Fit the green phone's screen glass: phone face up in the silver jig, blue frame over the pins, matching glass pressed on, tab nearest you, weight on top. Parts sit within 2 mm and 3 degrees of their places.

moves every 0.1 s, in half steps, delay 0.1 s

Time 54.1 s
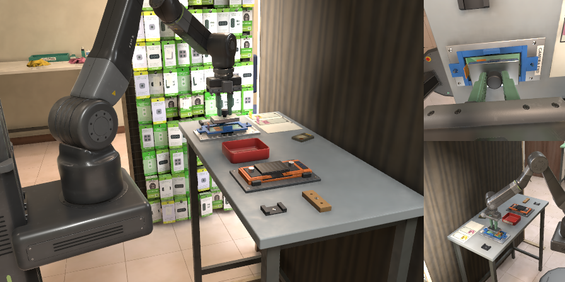C520 R512591564500600501596499529025e461474513

R500522497
R499520498
R499516498
R499512498
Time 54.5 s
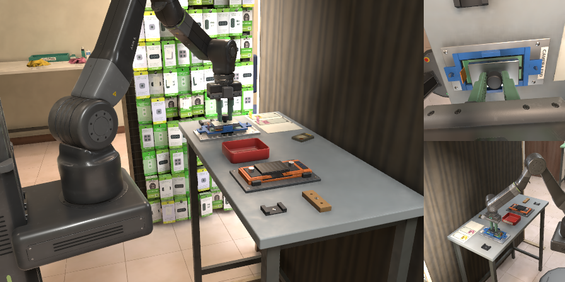C520 R513596563500600500596499529025e462475515

hold
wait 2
R500498497500502500521
hold
hold
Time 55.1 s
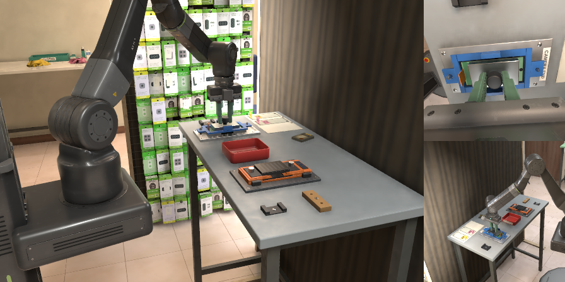C520 R513598564500600500596500528025e463476516

hold
hold
hold
R498490497
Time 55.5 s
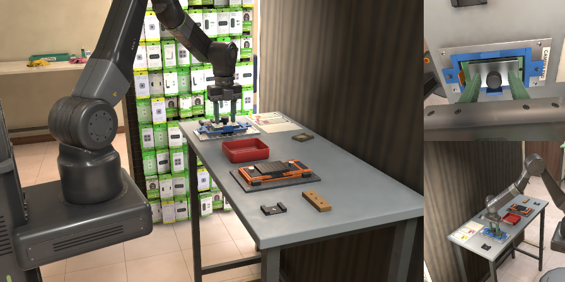C520 R513598564500600500596500528046e463476516

R498470497
R495446496
R489424496
R475414491
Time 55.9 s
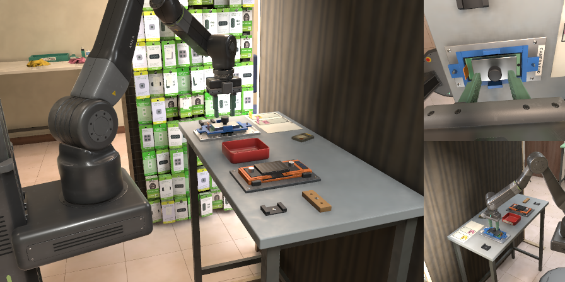C520 R512590563500600500596500528046e461474513

R458418485
R454436483
R461458485
R474476490
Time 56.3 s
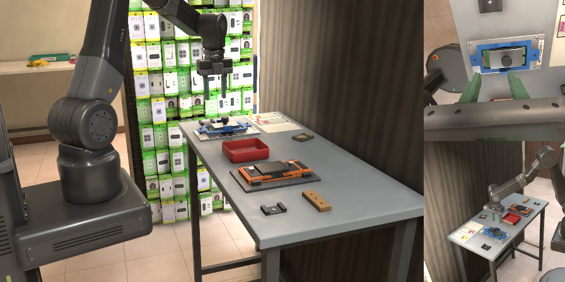C520 R504574561501600501596499528046e453466503

R488490494
hold
hold
hold
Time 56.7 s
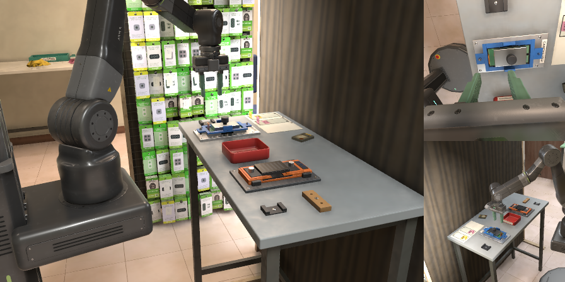C520 R502573560500600500596500528046e450465501

hold
hold
hold
hold
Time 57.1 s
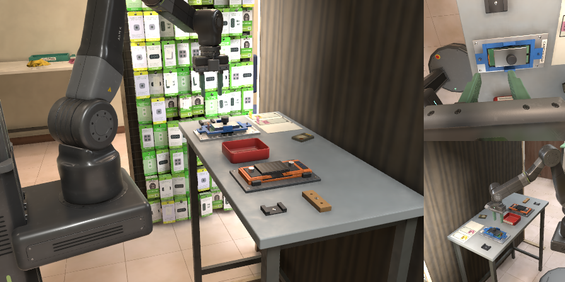C520 R502573560500600500596500528046e450465501

hold
hold
hold
hold
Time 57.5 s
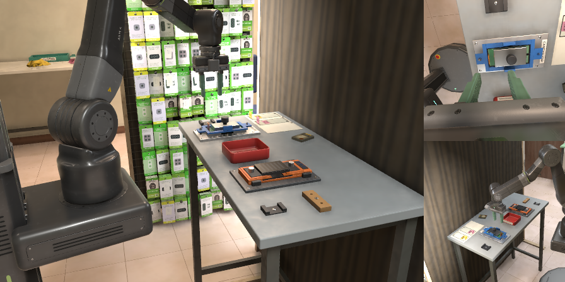C520 R502573560500600500596500528046e450465501

done
